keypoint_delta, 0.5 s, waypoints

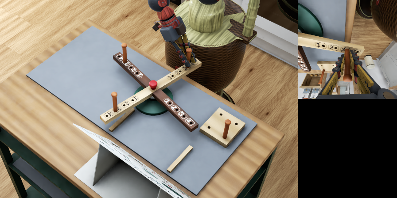R 159 1357 1323, 43 86 -28, 54 0 84, 15. Camera 2346, 0 77 64, 100 0 0

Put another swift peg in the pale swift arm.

R501501500490499485509499514
